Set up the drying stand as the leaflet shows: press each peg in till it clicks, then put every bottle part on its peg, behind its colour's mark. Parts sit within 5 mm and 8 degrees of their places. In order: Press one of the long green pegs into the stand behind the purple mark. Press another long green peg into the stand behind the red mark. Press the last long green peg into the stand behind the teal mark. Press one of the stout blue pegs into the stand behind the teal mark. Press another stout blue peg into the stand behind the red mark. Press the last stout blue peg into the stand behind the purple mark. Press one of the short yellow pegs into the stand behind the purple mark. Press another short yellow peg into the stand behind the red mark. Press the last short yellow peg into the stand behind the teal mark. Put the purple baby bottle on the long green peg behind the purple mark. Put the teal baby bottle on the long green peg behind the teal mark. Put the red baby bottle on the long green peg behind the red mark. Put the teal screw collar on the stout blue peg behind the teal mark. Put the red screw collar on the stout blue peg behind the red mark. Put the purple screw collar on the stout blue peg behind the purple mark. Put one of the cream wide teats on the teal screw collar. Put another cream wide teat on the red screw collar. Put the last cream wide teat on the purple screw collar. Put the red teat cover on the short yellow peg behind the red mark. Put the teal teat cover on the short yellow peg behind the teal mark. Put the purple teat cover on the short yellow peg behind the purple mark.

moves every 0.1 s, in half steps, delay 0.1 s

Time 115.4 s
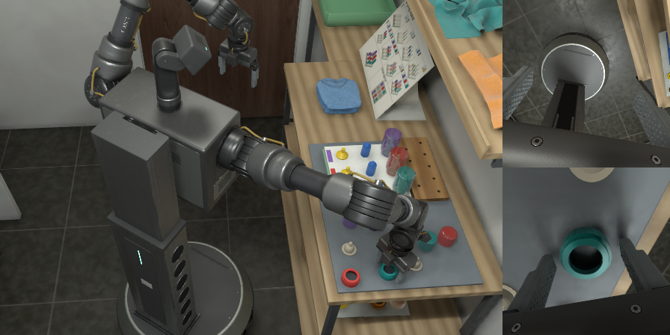C550 R611860451500600501557501418070e573746429 L497796591500600500585500448110e434699592

hold
hold
hold
R500500500500500500478
hold
hold
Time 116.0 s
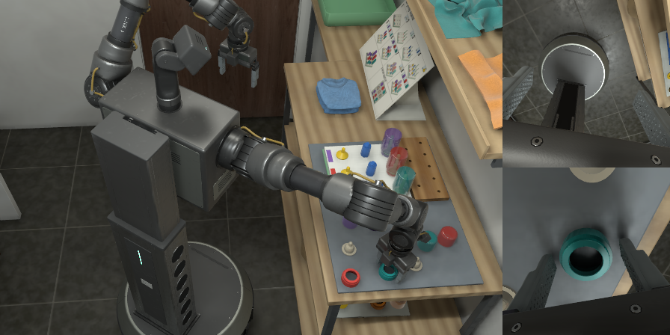C550 R611860451500600501557501418059e573746429 L497796591500600500585500448110e434699592

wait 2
R500500500500500500494
R500486503
R499462507
R499442527
R499438555
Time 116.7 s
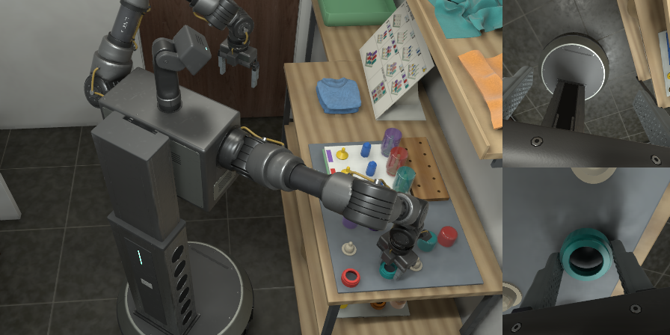C550 R611856452500600500557500418053e571743429 L497796591500600500585500448110e435699592

R499448583
R502462600
R502474606
R500476607
R500474607
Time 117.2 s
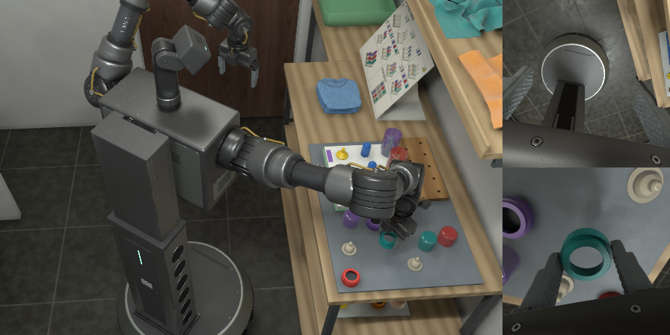C550 R611845475500600500557500418053e578743436 L497796591500600500585500448110e434699592

R500474607
R499474609e548516562
R502474609e545500576
R502474609500500500500e540486585
R502474609e530472592
